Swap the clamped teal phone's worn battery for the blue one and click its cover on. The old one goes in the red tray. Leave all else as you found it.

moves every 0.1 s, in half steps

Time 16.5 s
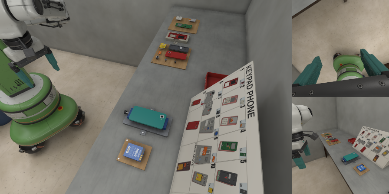C552 R406603354500600498442499418094e400580429

hold
B500502500
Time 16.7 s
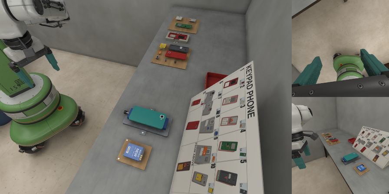C552 R406603354500600498442499418094e400580429

B500507499
B501514498
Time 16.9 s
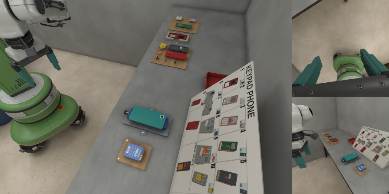C552 R408603355500600498442499418094e401580430

B501521498
B501527497
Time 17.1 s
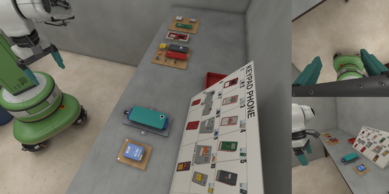C552 R411603358500600498442499419094e404580432

B501533496
B501538496
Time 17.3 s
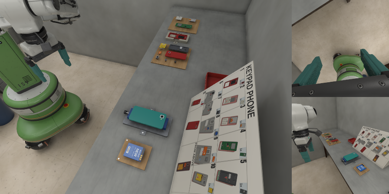C552 R417603362500600498441499419094e410580436

B502543496
B502548495
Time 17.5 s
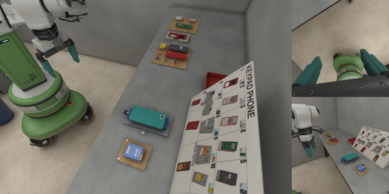C552 R424603367500600498441499419094e417580441

B502552494
B502554494
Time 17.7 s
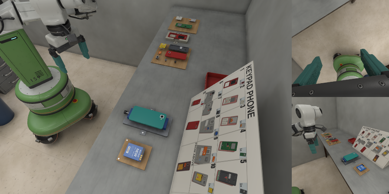C552 R433603373500600498440499420094e426580447

B502555494
B503556494
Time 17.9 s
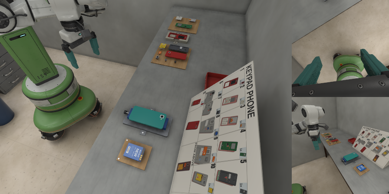C552 R441603379500600498439499420094e436580453

B503557494
B502556494
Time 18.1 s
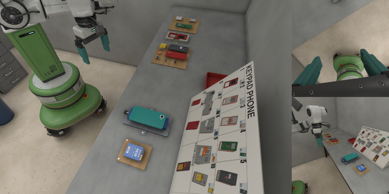C552 R449603384500600498439499421094e446580459

B502554494
B502551495
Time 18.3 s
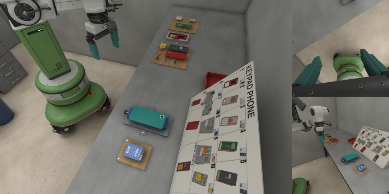C552 R457603390500600498438499421094e455580465

B502548495
B502544495
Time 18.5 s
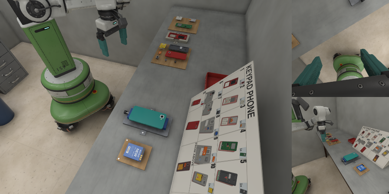C552 R467603396500600498437499422094e464580471

B501539496
B501533497
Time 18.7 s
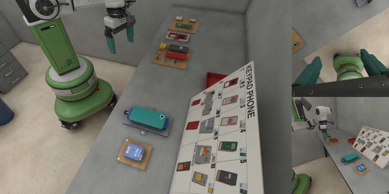C552 R473603400500600498437499422094e471580475

B501528497
B501522497
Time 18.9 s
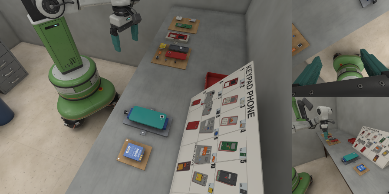C552 R478603403500600498437499423094e476580478

B501515498
B500507499
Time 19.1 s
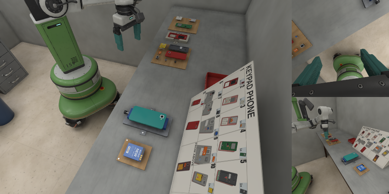C552 R480603404500600498436498423094e479580480

hold
hold
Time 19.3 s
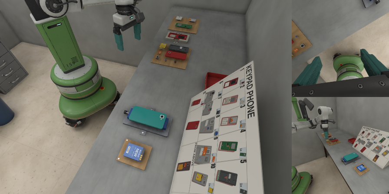C552 R480603404500600498436499423094e479580480

hold
hold
R515504480501496488500e511502477
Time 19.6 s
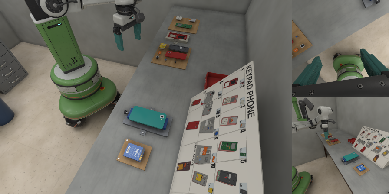C552 R480603404500600498436499423094e479580480

R531512457502490475500e522506457
R544522429500486462500e530508431
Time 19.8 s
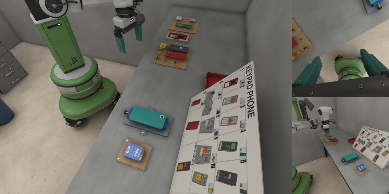C552 R483604400509600499439504421094e481580475

R553530411498482454500e533508419
R552538398493482452500
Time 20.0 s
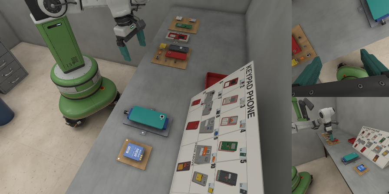C552 R488607391524597500445513417094e485581467

R544542396486484451500
R534544394480486452500e518496425
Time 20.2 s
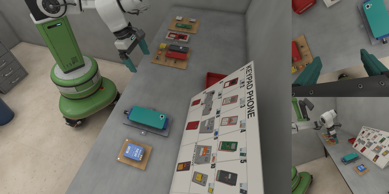C552 R493612380540591498453518413094e487582458

R524550391475488456500e515496429
R514554392471490461500e512496426
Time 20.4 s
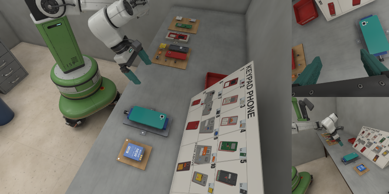C552 R496617369555583493461518410094e489581451

R505554392470494463500e507514421
R497554395469496466500
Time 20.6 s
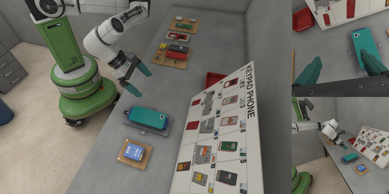C552 R497623357565574486465513407094e490582442

R493552404466498470500
R489542425472498478500
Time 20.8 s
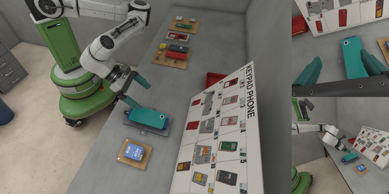C552 R496628347573565479467506406094e489587434

R491528449482498484500
R496514473489500492500
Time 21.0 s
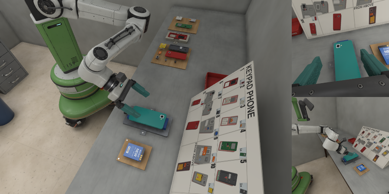C552 R495632341577558475469501405094e488591430

R498506492
hold
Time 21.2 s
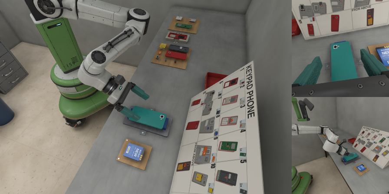C552 R495632340578557474468500405094e488592429

hold
R514516498500500500494
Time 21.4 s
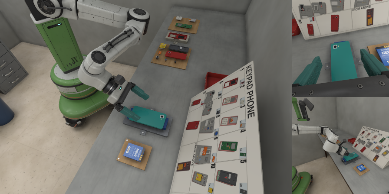C552 R495632340578557474468500405094e488592429

R528532494502500499490
R532540492
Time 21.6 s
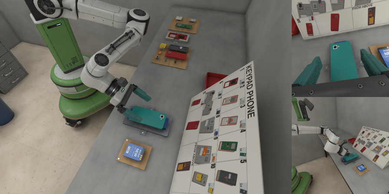C552 R498636339578557474468500405094e488593430

R523538493
R514534496
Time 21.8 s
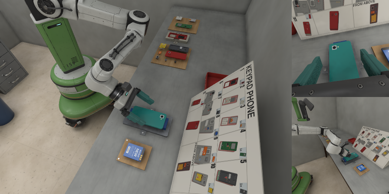C552 R501640338578557474468501405089e487594430

R504530498
R500516500
